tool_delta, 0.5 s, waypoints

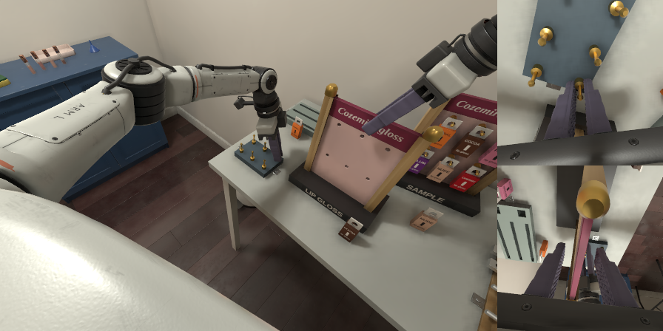R 268 287 371, -30 91 30, -71 0 -70, 44. L 96 522 499, 25 97 -7, 26 0 97, 13. Base. Head 28 49. Camera 558, 0 75 66, 100 0 0

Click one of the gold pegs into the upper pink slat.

R500500500500500500463 L480488471490494503488 B500500500
